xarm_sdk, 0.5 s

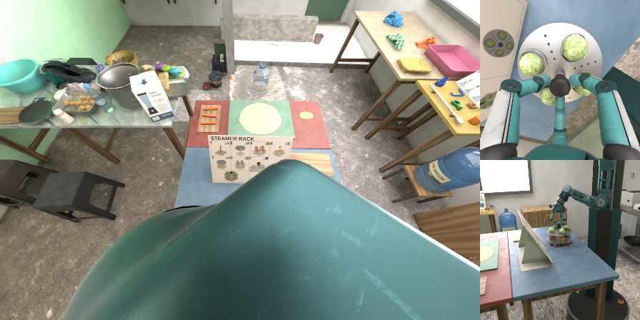R 60 -308 150, 0 0 -100, -57 82 0, 35, tips 0 -26 152, 22 13 152, -22 13 152. Base. Head -52 62. Camera 70 -51 914, 29 -37 -88, -79 -62 0
arm.set_servo_cartesian([59.6, -307.6, 150.0, 179.9, -0.1, -145.6])
arm.set_gripper_position(201)
arm.move_thumb(0.0, -26.2, 151.6)
arm.move_index(22.3, 12.9, 152.1)
arm.move_middle(-22.0, 12.7, 152.0)
base.move(0.0, 0.0, 0.0)
head.move(-52.0, 61.9)

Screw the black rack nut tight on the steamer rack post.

arm.set_servo_cartesian([59.7, -308.3, 149.8, 180.2, 0.0, -96.0])
arm.set_gripper_position(185)
arm.move_thumb(0.0, -25.3, 152.6)
arm.move_index(20.4, 11.9, 151.5)
arm.move_middle(-20.7, 11.8, 151.5)
base.move(0.2, 0.0, 0.0)
head.move(-51.9, 61.9)
